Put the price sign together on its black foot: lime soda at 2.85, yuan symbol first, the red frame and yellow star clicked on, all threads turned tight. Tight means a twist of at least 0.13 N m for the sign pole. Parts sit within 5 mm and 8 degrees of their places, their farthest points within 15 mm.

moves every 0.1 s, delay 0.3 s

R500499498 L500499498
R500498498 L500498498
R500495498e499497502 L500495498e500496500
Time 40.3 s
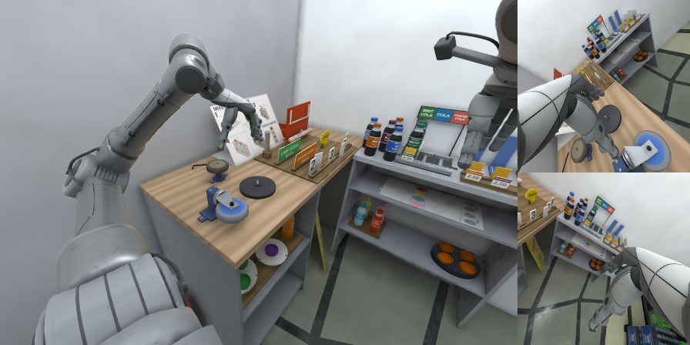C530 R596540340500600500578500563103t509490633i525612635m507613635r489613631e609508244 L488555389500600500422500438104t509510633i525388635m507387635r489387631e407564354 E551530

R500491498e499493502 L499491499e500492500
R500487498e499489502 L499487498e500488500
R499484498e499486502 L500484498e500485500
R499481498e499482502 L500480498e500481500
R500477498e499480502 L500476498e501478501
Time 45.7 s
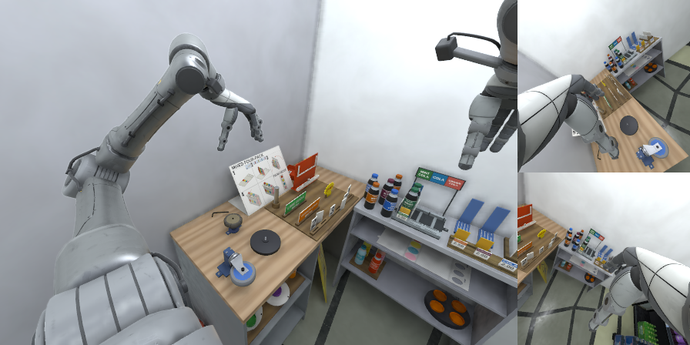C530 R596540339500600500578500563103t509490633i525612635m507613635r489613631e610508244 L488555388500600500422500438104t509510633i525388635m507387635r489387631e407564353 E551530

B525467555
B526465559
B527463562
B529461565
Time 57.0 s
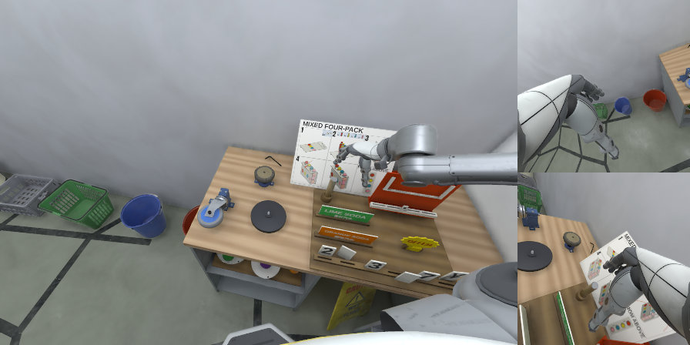C548 R578633371500600500455500589103t509490633i525612635m506613635r489613631e644545290 L352548295500600500520500402104t509510633i525388635m507387635r489387631e346558207 E488548

R495528526t502511500i500489500m500489500r500490500
R496529519501500499500t502510500i500491499m500489500r500489500
R499525510t502509500i500491500m500489500r500489500
R500519503t501505500i500496500m500495500r500495500
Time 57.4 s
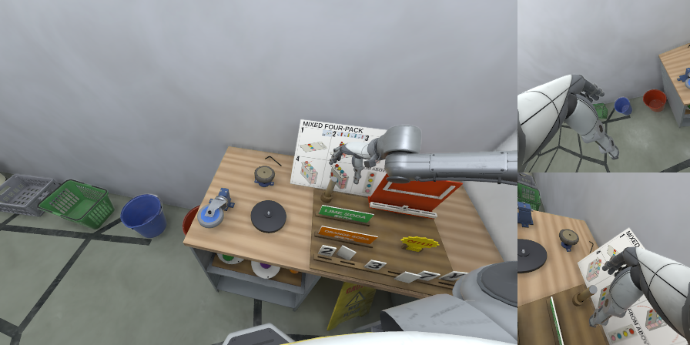C548 R576641380500600499455500589091t510497634i525604636m506605635r489605631e641553297 L352548295500600500520500402104t509510633i525388635m507387635r489387631e346558207 E488548

R500509499t501504500i500495500m500496500r500496500
Rt500504500
Rt501517499i500490500m500494500
Rt500501500i500499500m500499500
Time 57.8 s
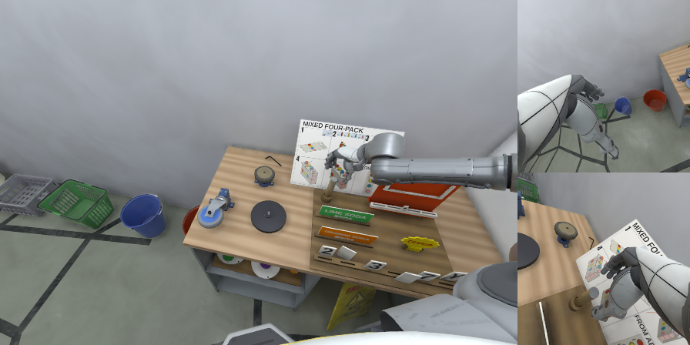C548 R575652386500600500455500589068t512509634i525593636m506593635r489593631e637563302 L352548294500600500520500402104t509510633i525388635m507387635r489387631e346558206 E488548

hold
R501500499
Ri500502500
hold
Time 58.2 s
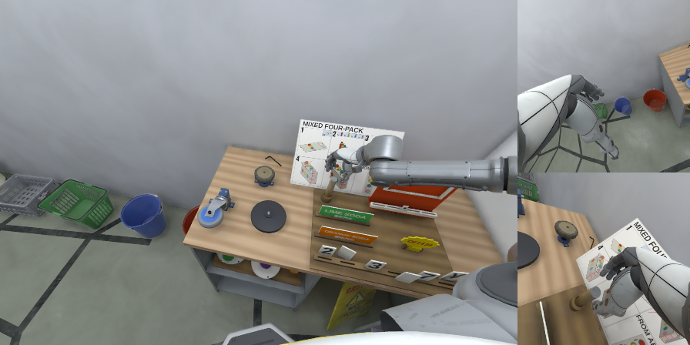C548 R575653386500600500455500589052t513519634i525586636m506589635r489591631e637564302 L352548294500600500520500402104t509510633i525388635m507387635r489387631e346558206 E488548

R500500499t500502500i500498500m500498500r500498500
R500507499t501505500i500495500m500495500r500495500
R501514500r500495500
R501517500500501501500t501505500i500495500m500495500r500495500
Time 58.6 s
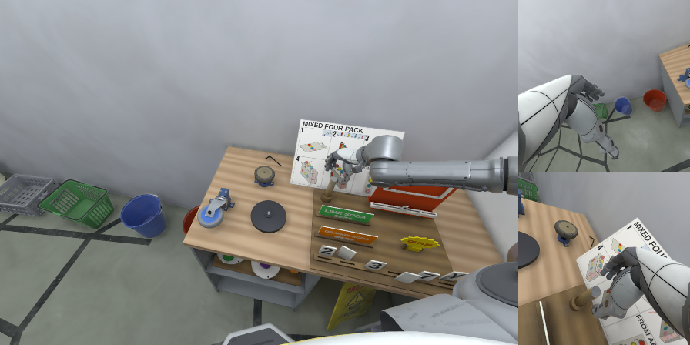C548 R575653386500600500455500589063t512511634i525590635m506590635r489591631e637564302 L352548294500600500520500402104t509510633i525388635m507387635r489387631e346558206 E488548

R500517499t501504500i500495500m500495500r500495500
R500517499t501504500i500495500m500495500r500495500
R500517499t501504500i500495500m500495500r500495500
R501517498i500495500m500495500r500495500
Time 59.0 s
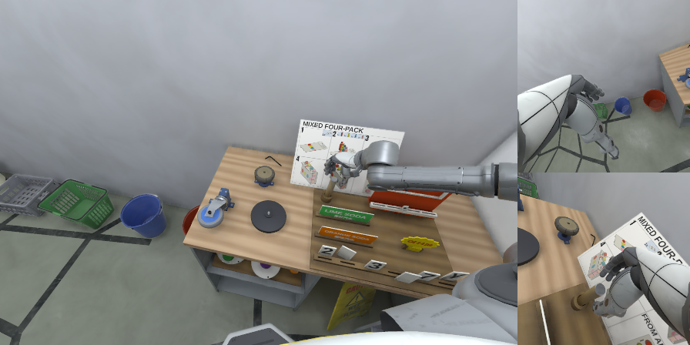C548 R576659386500600500456500590052t513517634i525585635m506585635r489586631e636568302 L352548294500600500520500402104t509510633i525388635m507387635r489387631e346558206 E488548

R500516498t501504500i500495500m500495500r500495500
R501515499i500495500m500495500r500495500
R500515499t501504500i500495500m500495500r500495500
R501508500t501504500i500495500m500495500r500495500
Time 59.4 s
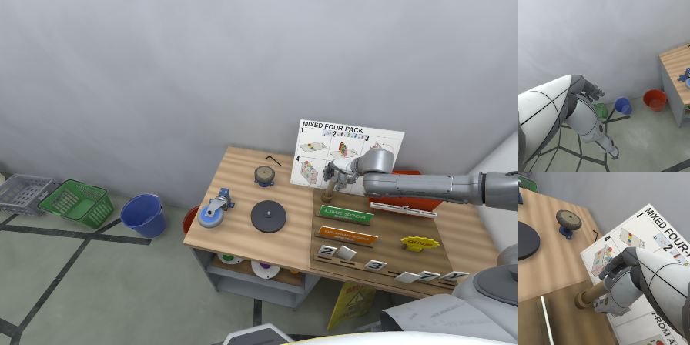C548 R575667386500600500456500590041t514521634i525578635m506578635r489579631e635574302 L352548294500600500520500402104t509510633i525388635m507387635r489387631e346558206 E488548

R500502499i500495500m500495500r500495500
Rt501504500i500495500m500495500r500495500
Rt501504500i500495500m500495500r500495500
Ri500495500m500495500r500495500
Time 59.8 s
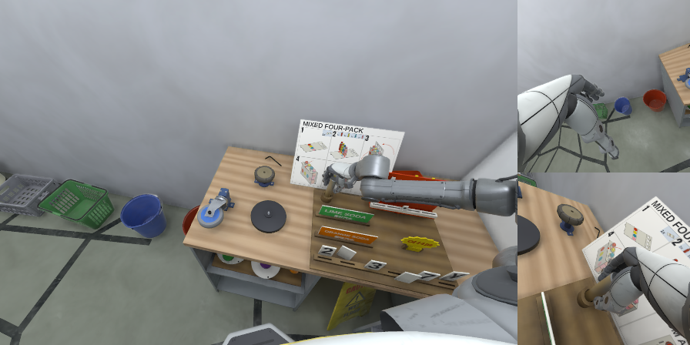C548 R575672386500600500456500590030t514525634i525572636m506572635r489573631e633579302 L352548294500600500520500402104t509510633i525388635m507387635r489387631e346558206 E488548

Rt501504500i500494500m500495500r500495500
Rt500499500i500499500m500497500r500495500
Rt500507499i499496499m500498499r500495500
Rt501515496i499492497m500497498
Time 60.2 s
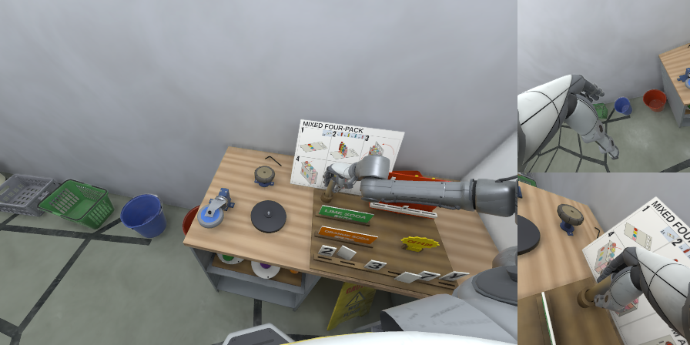C548 R575672386500600500456500590022t515529634i525567636m506567636r489567631e633579302 L352548294500600500520500402104t509510633i525388635m507387635r489387631e346558206 E488548

R501499499t502521494i499489496m500495497
R501495499t502519494
R500489499t502520494i498487495m500493497r500498500
R500485499t502519495
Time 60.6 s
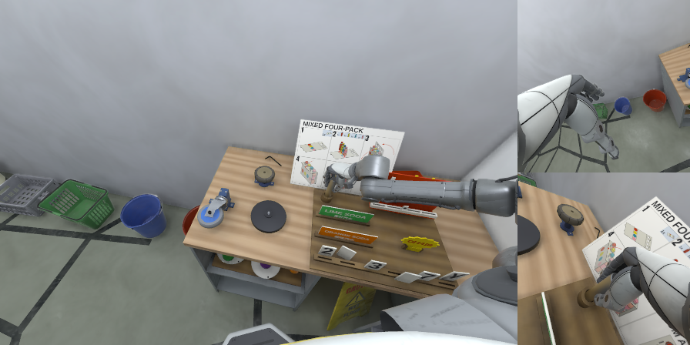C548 R575672386500600500456500590019t515530634i525566636m506566635r489562631e633579302 L352548294500600500520500402104t509510633i525388635m507387635r489387631e346558206 E488548

R500483499t501519495
R500478499t502519495i498487496
R500474499t502520494
R501476499t502520494
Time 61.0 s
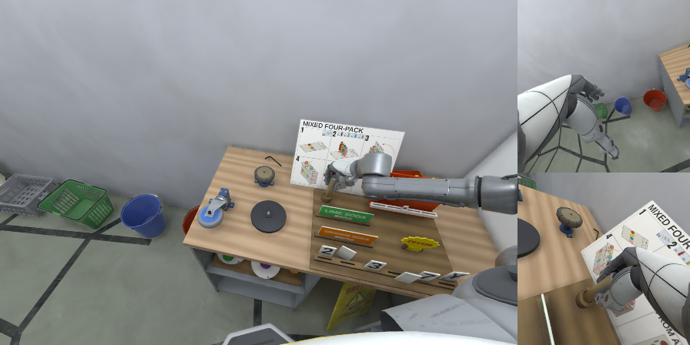C548 R575668386500600500456500590018t515531634i525566635m507566635r489560631e634577301 L352548294500600500520500402104t509510633i525388635m507387635r489387631e346558206 E488548

R500481499t502519494
R500489499t502519494
Rt502519494
R500498499t502519494
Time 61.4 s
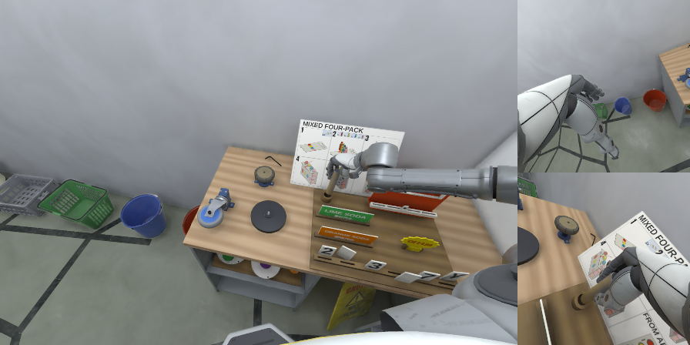C548 R575659386500600500456500590018t515531634i526566636m507566635r489560631e636570301 L352548294500600500520500402104t509510633i525388635m507387635r489387631e346558206 E488548

Rt502519494
Rt502519494
Rt502519494e497488508
Rt502519494e494478515
Rt502519494e494478514
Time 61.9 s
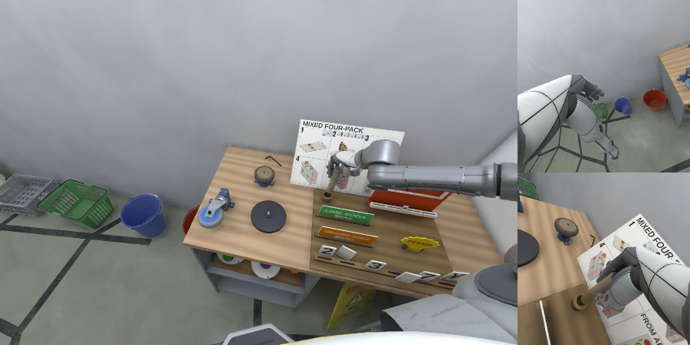C548 R575657386500600500456500590018t515531634i526566636m507566635r489560631e637568301 L352548294500600500520500402104t509510633i525388635m507387635r489387631e346558206 E488548

Rt502519494e493481514
Rt502519494e493481513
R501498499t502519494m500493498e492482513
Rt502519494e491485514
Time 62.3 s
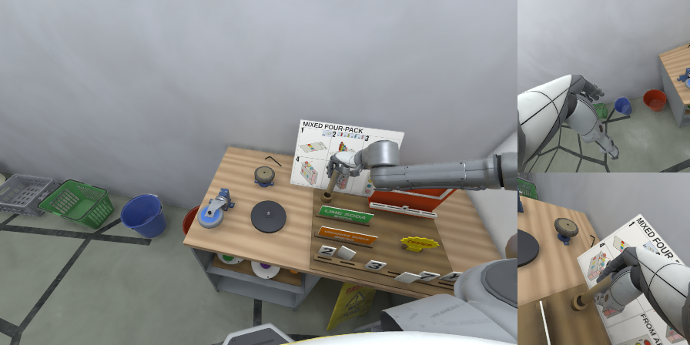C548 R575658386500600500456500590018t515531634i526566636m507566635r489560631e635561305 L352549294500600500520500402104t509510633i525388635m507387635r489387631e346559206 E488548

Rt502519494e491485513
Rt502519494e492488512
Rt502519494e492487510
Rt502519494e492489510
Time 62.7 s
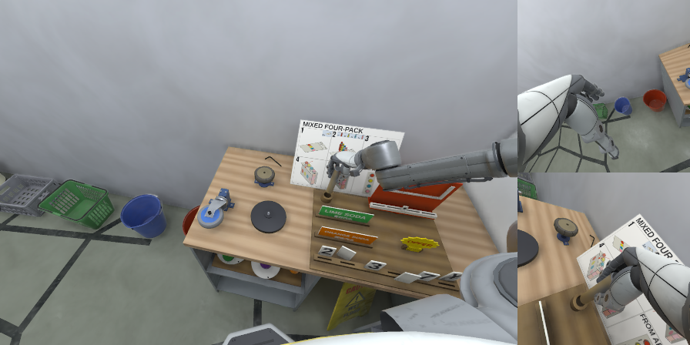C548 R575657386500600500456500590018t515531634i526566636m507566636r489560631e632553310 L352548294500600500520500402104t509510633i525388635m507387635r489387631e346558206 E488548

Rt502519494e492490509
Rt502519494e492491509
Rt502519494e491493510
R500498499500499500500t502519494
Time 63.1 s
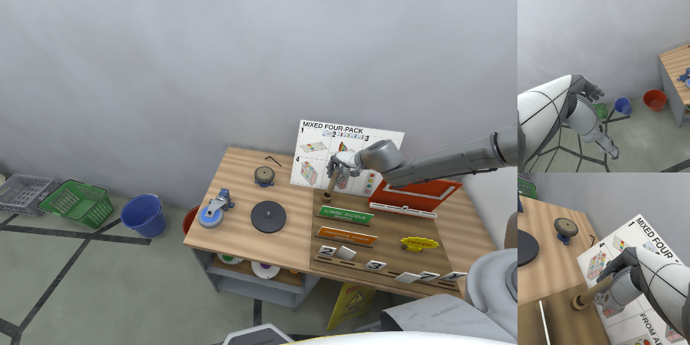C548 R575658386500600500456500590018t515531634i526566636m507566636r489560631e630549314 L352549294500600500520500402104t509510633i525388635m507387635r489387631e346559206 E488548

R497499497499493500500t502519494
R493499496500483500500t502519494
R488498495500471500500t502519494e509528490
R485498494500462500500t502519495
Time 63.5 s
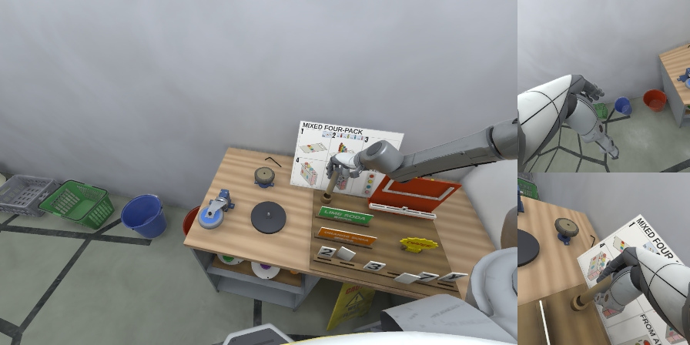C548 R575659386500600500454500589018t515531634i526566636m507566636r489560631e627547316 L352550294500600500520500402104t509510633i525388635m507387635r489387631e346560206 E488548

R484498493499456500500t502519495
R481496494500453501500t502519494
R479497493500452501500t502519494
R478497492500452501500t502519494m499493497
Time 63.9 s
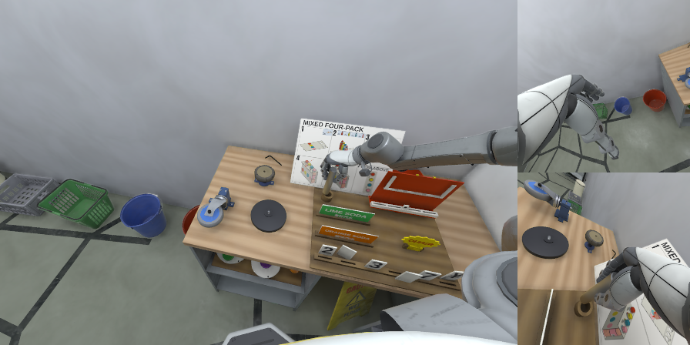C548 R569656384501600500419501559018t515531634i526566636m507566636r489560631e630554313 L352547294500600500520500402104t509510633i525388635m507387635r489387631e346558207 E488548

R477497492499452500500t502519494
R477497492499451500500t502519494
R478496493500451500500t502519494i497486495
R478496493500451500500t502519494
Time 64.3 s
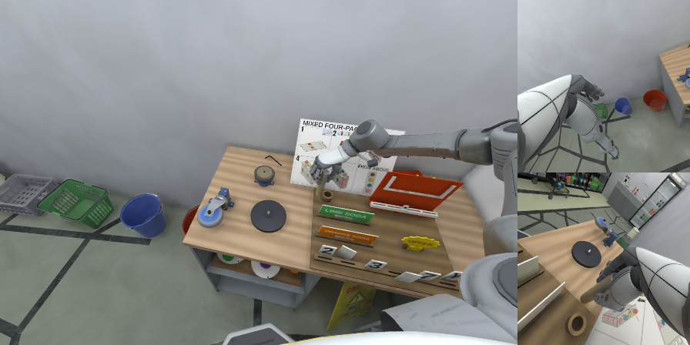C548 R561656381500600500400500491018t515531634i526566636m506566636r489560631e623564320 L352547294500600500520500402104t509510633i525388635m507387635r489387631e346558206 E488548

R478497492499452500500t502519494
R478497492499451500500t502519494
R478497492500451500500t502519494e449496524
R478497492500451500500t502519494
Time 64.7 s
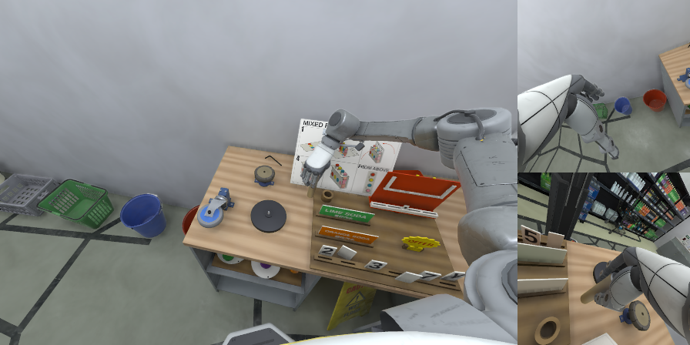C548 R552656378500600500431500427018t515531634i525566636m506566636r489560631e606567332 L352547294500600500520500402104t509510633i525388635m507387635r489387631e346558206 E488548

R478497491500452499500t502519494
R479497491499451499500t502519494
R479496492499451500500t502519494
R479497492500451500500t502519494
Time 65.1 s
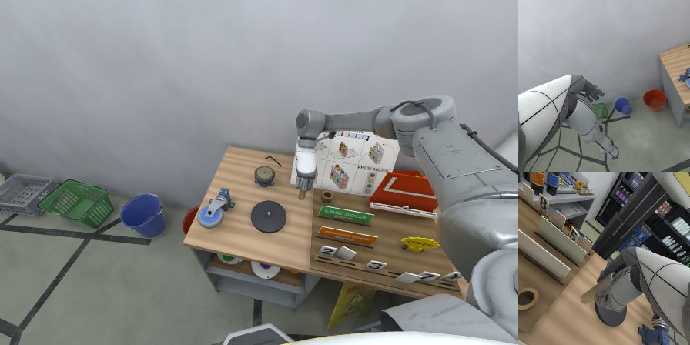C548 R543656375500600500497500400018t515531634i525566636m506566636r489560631e587566341 L352548294500600500520500402104t509510633i525388635m507387635r489387631e346558206 E488548

R479498491500452500500t502519494
R479497491499452500500t502519494
R480497492499452500500t502519494
R480497492500452500500t501519494e473480504
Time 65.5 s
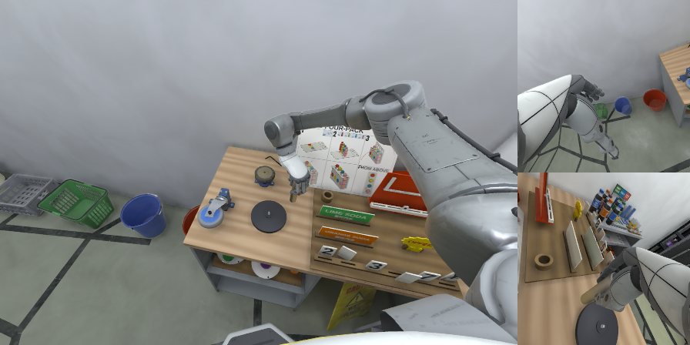C548 R534656372500600501564500423018t515531634i525566636m506566636r489560631e573562346 L352548294500600500520500402104t509510633i525388635m507387635r489387631e347558206 E488548

R480498492500452500500t501519494
R480497491500453500500t501519494
R480497491500452500500t501519494
R481498492500452500500t501519494
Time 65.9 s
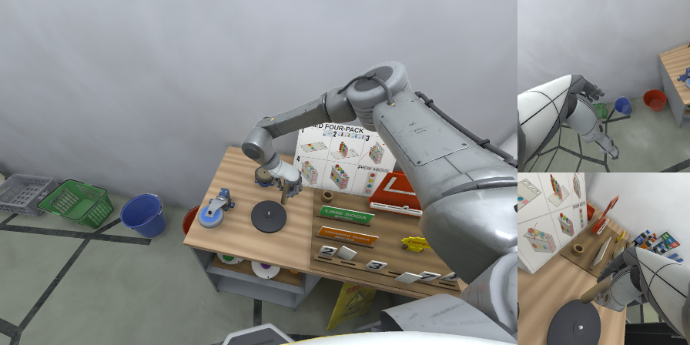C548 R525655369500600500599500484018t515531634i525566636m506566636r489560631e562554348 L352548294500600500520500402104t509510633i525388635m507387635r489387631e347559206 E488548

R482501493500455500500t501519494
R483505493500458500500t501519494
R488511494500469500500t501519494
R494515496500483501500t501519494
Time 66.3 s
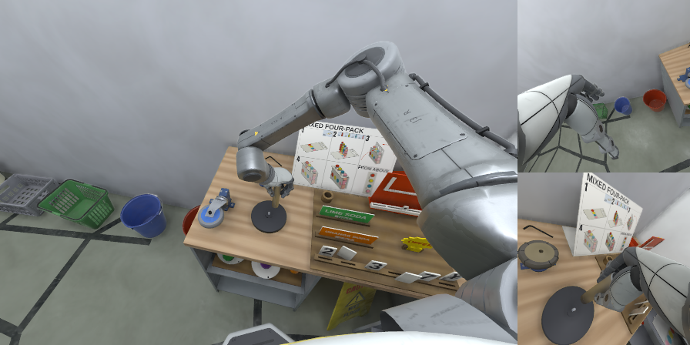C548 R516655366500600500584500554018t515531634i525566636m506566636r489560631e555546349 L352549294500600500520500402104t509510633i525388635m507387635r489387631e347558206 E488548

R498512498500493501500t501519494
Rt501519494
Rt501519494
Rt501519494
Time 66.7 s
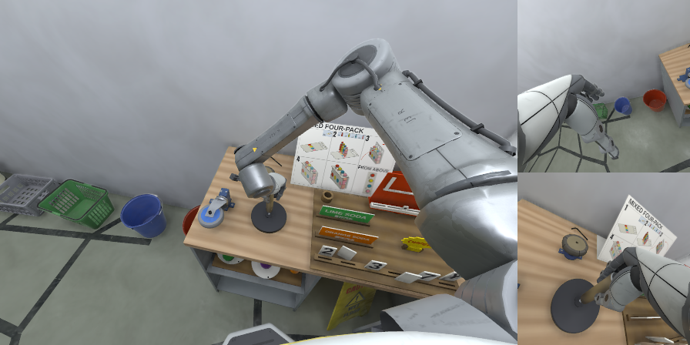C548 R511661365500600500557500582018t515531634i525566636m506566636r489560631e552545349 L352549294500600500520500402104t509510633i525388635m507387635r489387631e347558206 E488548

Rt501519494
Rt500519494
Rt500519494
Rt500519494
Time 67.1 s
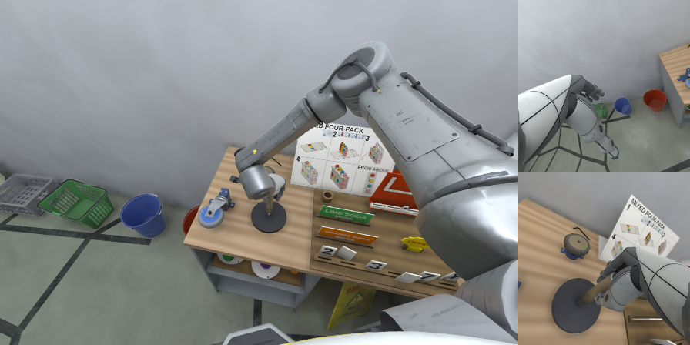C548 R511661365500600500556500583018t515531634i525566636m506566636r489560631e552546349 L352549294500600500520500402104t509510633i525388635m507387635r489387631e347558206 E488548

R502499499t500519494
Rt500519494
Rt500519494
R502499499t500519494
Rt500519494
R502499499t500519494
Rt500519494
Rt500519494
R501500499t500519494
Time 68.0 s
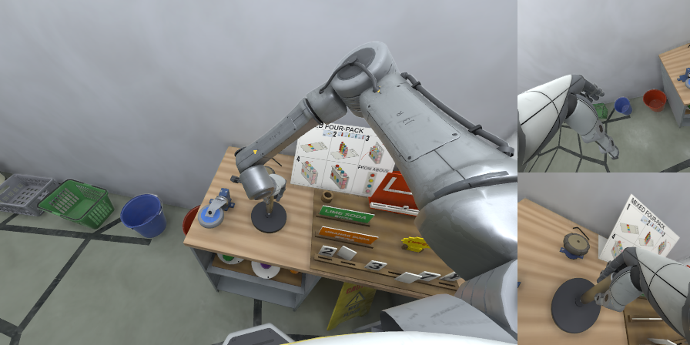C548 R512662365500600500556500583018t515531634i525566636m506566636r489560631e552546349 L352549294500600500520500402104t509510633i525388635m507387635r489387631e347558206 E488548

R502505500t500519494
R502509500t500519494
R501508499t499519494
R501506499t499519494
R501505499t499519494
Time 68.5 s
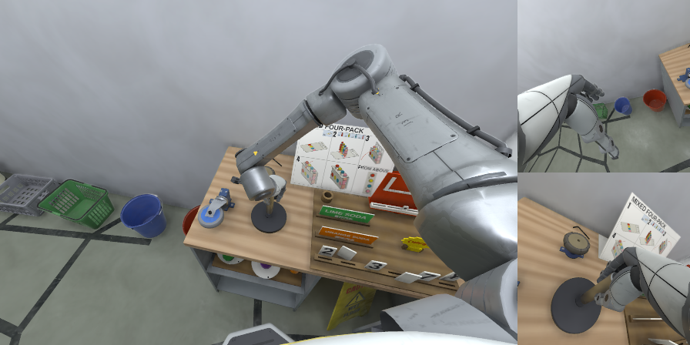C548 R512663365500600500557500582018t515531634i525566636m506566636r489560631e552547349 L352549294500600500520500402104t509510633i525388635m507387635r489387631e347558206 E488548

R502504499t499519494
Rt499519494
Rt499519494
Rt499519494
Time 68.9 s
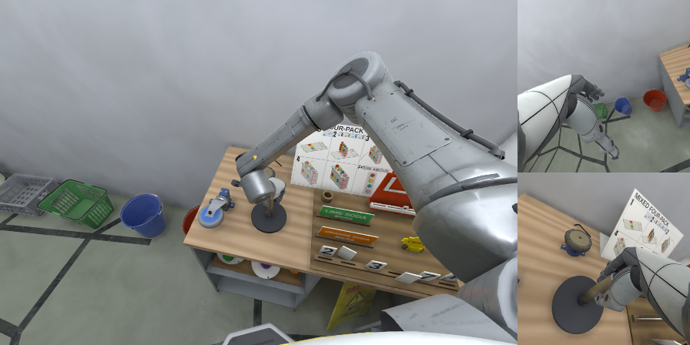C548 R512667365500600500556500583018t515531634i525566636m506566636r489560631e551550349 L352549294500600500520500402104t509510633i525388635m507387635r489387631e347558206 E488548

Rt499519494
Rt499519494
Rt499519494
R500498500t499519494
Rt499519494
Rt499519494
Rt499519494
Rt498519494
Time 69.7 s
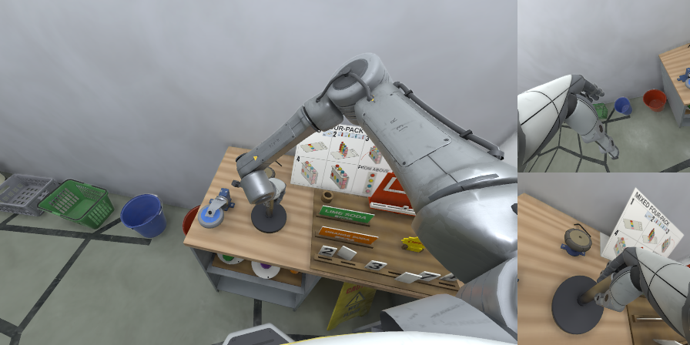C548 R512667365500600500557500583018t515531634i525566636m506566636r489560631e551550349 L352549294500600500520500402104t509510633i525388635m507387635r489387631e347558206 E488548

Rt498518495i499487496
R501500498t498515496i499488496m501494497
R499501498t498514496i499489496
R499501498500508500500t498513497m500495498
R499499499500520500500t497512497i498490497
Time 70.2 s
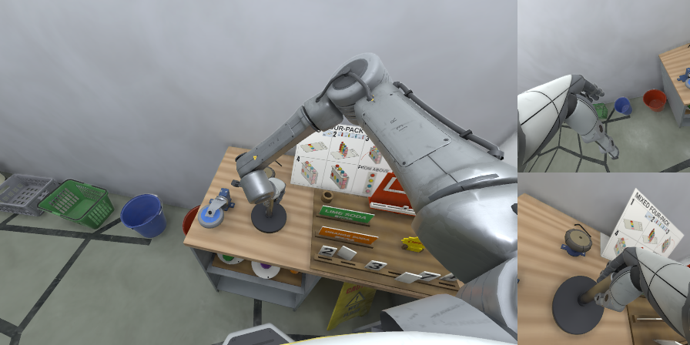C548 R512667365500600500556500583018t515531634i525566636m506566636r489560631e551550349 L352549294500600500520500402104t509510633i525388635m507387635r489387631e347558206 E488548

R499499499500534500500t497512497i498491497
R500499499501546500500t498512497m500495498
R500499499501552501500t497511497
R500500499500555501500t497511497
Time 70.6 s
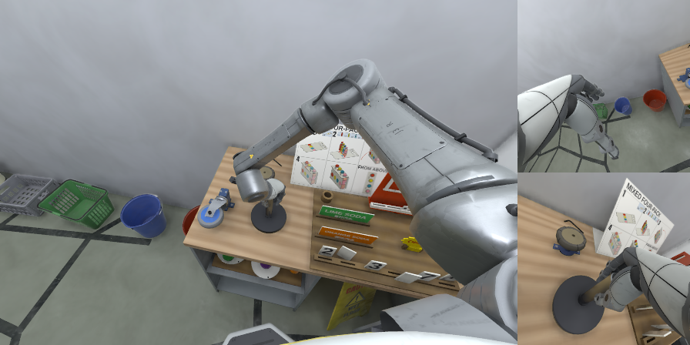C548 R511668365501600500572500569019t515530634i526566636m506566636r489560631e550553349 L352548294500600500520500402104t509510633i525388635m507387635r489387631e346558206 E488548

R500500499500555501500t497511497
R500499500500554500500t497511497
R500499500500554500500t497510497
R500500500500555501500t497510497
